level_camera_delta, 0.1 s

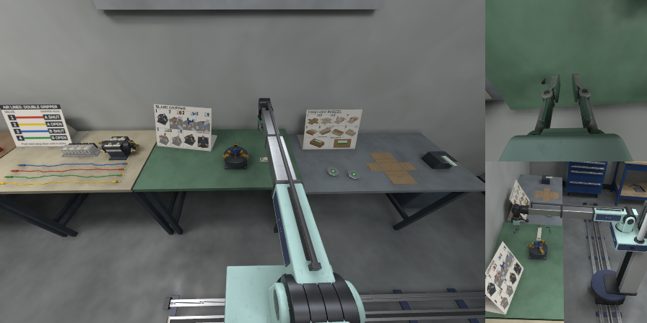R 136 728 978, -1 100 0, -100 -1 2, 22. Base. Head -1 47. Camera 821, 0 73 68, 100 0 0

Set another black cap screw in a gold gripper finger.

R546522533500462499500 B500500500 E501500
